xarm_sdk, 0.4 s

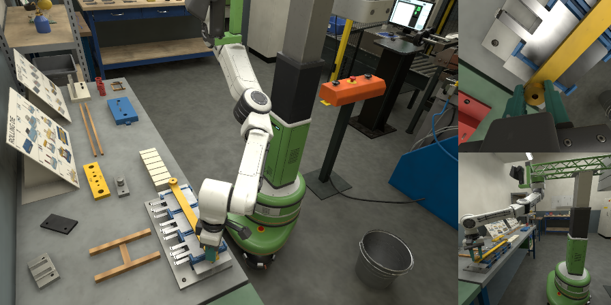R 627 563 95, 0 0 -100, -66 -75 0, 28. Base. Camera 868 1013 841, -41 -68 -61, -87 48 5
arm.set_servo_cartesian([627.1, 562.9, 94.5, -179.9, -0.2, -41.3])
arm.set_gripper_position(257)
base.move(0.0, 0.0, 0.0)

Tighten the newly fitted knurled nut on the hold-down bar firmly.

arm.set_servo_cartesian([627.1, 562.9, 95.0, -179.9, -0.1, -93.7])
arm.set_gripper_position(0)
base.move(0.0, 0.1, 0.0)
